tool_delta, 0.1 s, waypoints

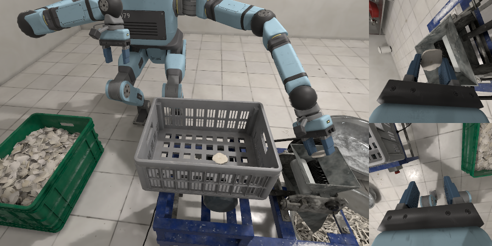R -252 340 714, -3 97 -26, -99 0 13, 56. L 424 500 408, 32 70 -64, -47 70 53, 42. Camera 1195, -1 68 73, 100 1 0

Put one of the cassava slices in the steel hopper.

R500500499501500500500 L491504516503501499481
